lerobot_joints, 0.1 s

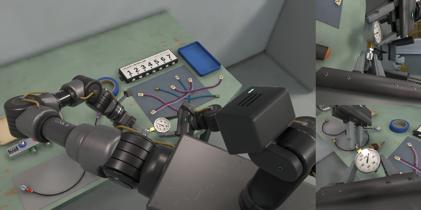R joints 73 -18 -118 57 -9 18 -115, 439 317 97, -18 82 -54, 94 30 14, 62. L joints 13 73 -35 100 -52 29 -102, 387 371 93, 12 -80 -59, -51 -56 65, 19. Torso joints 797. Camera -242 99 1124, 58 21 -78, 41 -91 6
{"right_j1.pos": 72.6, "right_j2.pos": -18.4, "right_j3.pos": -117.5, "right_j4.pos": 57.2, "right_j5.pos": -8.9, "right_j6.pos": 17.9, "right_j7.pos": -115.4, "right_grip.pos": 56, "left_j1.pos": 13.3, "left_j2.pos": 72.7, "left_j3.pos": -34.6, "left_j4.pos": 100.1, "left_j5.pos": -51.5, "left_j6.pos": 29.4, "left_j7.pos": -101.7, "left_grip.pos": 17, "t1.pos": 796.7}

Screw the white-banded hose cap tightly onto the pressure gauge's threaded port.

{"right_j1.pos": 72.8, "right_j2.pos": -18.4, "right_j3.pos": -117.5, "right_j4.pos": 57.7, "right_j5.pos": -9.0, "right_j6.pos": 16.8, "right_j7.pos": -115.1, "right_grip.pos": 47, "left_j1.pos": 1.1, "left_j2.pos": 81.0, "left_j3.pos": -32.0, "left_j4.pos": 120.8, "left_j5.pos": -32.0, "left_j6.pos": -1.9, "left_j7.pos": -107.5, "left_grip.pos": 0, "t1.pos": 796.8}
